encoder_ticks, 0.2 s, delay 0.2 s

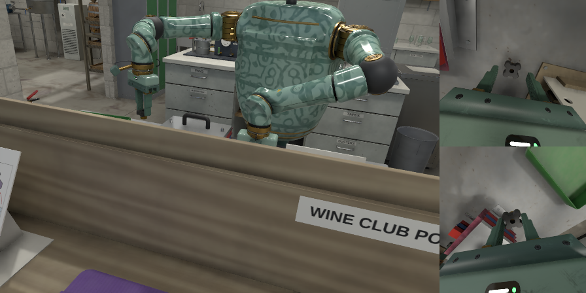R joints 91 44 -89 91 120 -106 -88, 515 -243 164, 0 -1 -100, -17 -99 1, 36. L joints 91 32 -112 105 102 -80 119, 425 136 49, 0 1 -100, -36 93 1, 60. Torso joints 367. Base. Camera 1197 553 527, -74 -52 -42, -60 80 7
3081,2544,1032,3088,3414,837,1041,36,3082,2411,771,3240,3209,1138,3407,60,367,0,0,2048

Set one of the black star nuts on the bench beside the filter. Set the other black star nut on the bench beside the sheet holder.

3088,2545,985,3079,3387,899,1205,26,3212,2436,797,3307,3357,1057,3435,60,365,0,0,2048
